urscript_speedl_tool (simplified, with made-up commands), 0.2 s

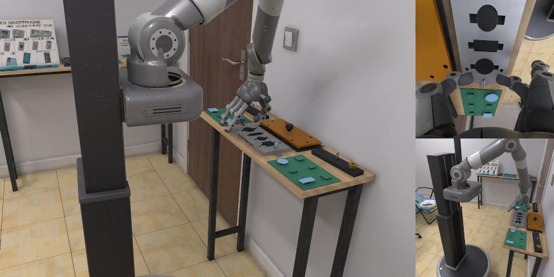R 175 531 1375, -6 99 12, -91 -1 -41, 45, tips 0 -35 158, 30 105 172, 0 33 160, -30 98 175. Base. Camera 1427, 1 40 91, 100 -3 0

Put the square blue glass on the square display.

speedl(in_tool([-0.207, 0.019, -0.013, 0.02, 0.12, 0.02]), a=5)
rq_move(175)
set_thumb([0.000, 0.000, 0.000])
set_index([0.000, 0.027, -0.019])
set_middle([0.000, 0.000, 0.000])
set_ring([0.000, 0.043, -0.027])
set_base([0.000, 0.000, 0.00])
